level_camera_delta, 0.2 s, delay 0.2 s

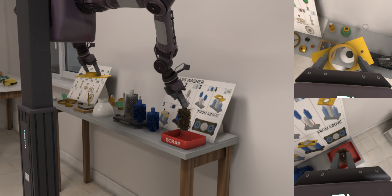R 169 298 1465, 47 87 14, 29 0 -96, 21. L -325 220 2020, 32 87 37, 76 0 -65, 93. Base. Camera 1221, 0 18 98, 100 -1 0

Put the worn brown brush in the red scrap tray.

R500521500500500500489 L500500500500500500485 B500500500
